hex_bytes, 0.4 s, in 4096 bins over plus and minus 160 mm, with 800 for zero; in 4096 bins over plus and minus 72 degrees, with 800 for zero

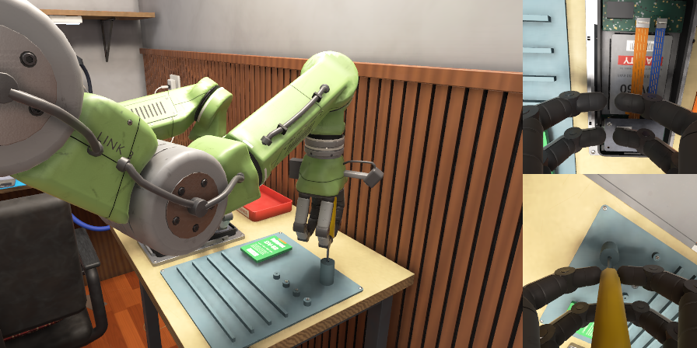R 95 316 562, 0 100 0, -41 0 -91, 11, tips 19 -13 131, 18 13 130, -18 5 129, -18 -5 130. L -113 364 692, -6 100 -4, -54 0 84, 6, tips 18 11 131, 18 -11 130, -18 -11 130, -18 11 130. Base. Camera 1218, 0 34 94, 100 0 0

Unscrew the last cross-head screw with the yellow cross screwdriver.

8017FC90E800800800FFF800800800800800800800800800800800800800800800800800800F2D800800800800800800800800800800800800800800800
